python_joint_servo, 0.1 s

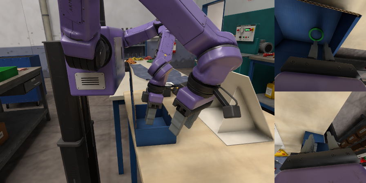R joints 169 36 -15 121 -4 -70 -116, 343 -343 173, -25 28 -93, -74 -67 0, 44. L joints 110 -10 65 102 -43 -65 -58, 255 -130 80, -21 -3 -98, 15 -99 0, 21. Torso joints 829. Base. Camera 256 -769 413, -7 95 -31, 100 6 -4
right.servo_j([2.955, 0.627, -0.269, 2.119, -0.067, -1.228, -2.027])
right.gripper.move(0.044)
left.servo_j([1.917, -0.178, 1.133, 1.778, -0.744, -1.128, -1.018])
left.gripper.move(0.021)
torso.move(0.829)
base.move(0.000, 0.000, 0.000)

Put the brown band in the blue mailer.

right.servo_j([2.954, 0.625, -0.266, 2.119, -0.066, -1.228, -2.024])
left.servo_j([2.031, 0.056, 1.149, 2.030, -0.722, -1.144, -1.021])
